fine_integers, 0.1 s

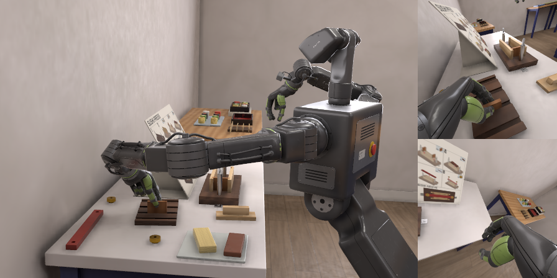R 401 -338 234, 1 3 -100, 97 -26 0, 22, tips 15 28 124, 24 65 126, 7 65 125, -10 40 66, -22 39 60. L 443 316 50, -34 -26 -90, -60 80 0, 3, tips 15 -37 124, 24 -55 126, 6 -55 125, -10 -41 58, -21 -40 53. Base. Camera -461 1305 528, 57 -79 -21, -81 -59 2
40056,-33793,23383,-24737,-19038,-376,2219,1511,2802,12417,2365,6512,12566,658,6530,12487,-1009,4015,6572,-2172,3878,5981,44310,31623,5027,8666,-25753,1968,348,1482,-3677,12420,2350,-5534,12567,582,-5515,12529,-954,-4067,5795,-2135,-4032,5284,0,0,0

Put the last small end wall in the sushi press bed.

40051,-33797,23385,-24740,-19038,-380,2203,1484,2791,12417,2367,6507,12568,654,6560,12492,-1014,4012,6562,-2146,3872,5987,44327,31542,6404,8657,-25753,1966,0,1593,-4869,12070,2264,-4977,12368,547,-4964,12295,-1054,-4167,5595,-2135,-4132,5084,1,-2,-2
